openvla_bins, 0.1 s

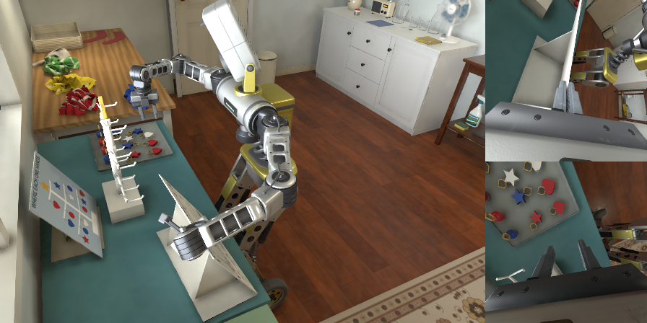R -415 -202 1604, 3 76 65, 98 -15 13, 45. L -135 200 1037, -6 4 100, 76 -65 8, 3. Base. Camera 1026, 2 -82 -58

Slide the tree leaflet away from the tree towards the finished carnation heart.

128 128 128 128 128 128 105 132 131 124 128 119 122 8 128 128 128
